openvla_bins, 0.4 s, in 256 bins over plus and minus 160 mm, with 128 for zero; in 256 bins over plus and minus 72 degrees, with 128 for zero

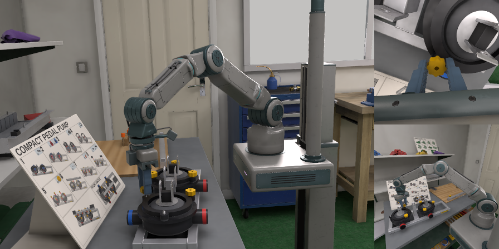R -119 180 1107, 4 98 22, 43 18 -88, 28. Base. Camera 1399, -4 -97 -22

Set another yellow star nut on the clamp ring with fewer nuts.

128 133 129 128 128 128 0 128 128 128
